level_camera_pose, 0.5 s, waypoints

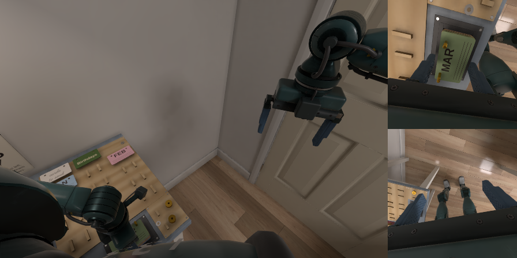R 219 293 299, 0 100 0, 94 0 -35, 110. L -189 580 166, 0 100 0, 65 0 -76, 65. Base. Head 20 43. Camera 628, 0 68 73, 100 0 0
R555573325500600500594500465110 L453645292500600500565500424065 B500500500 E500500

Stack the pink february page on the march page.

L445637310 E499500
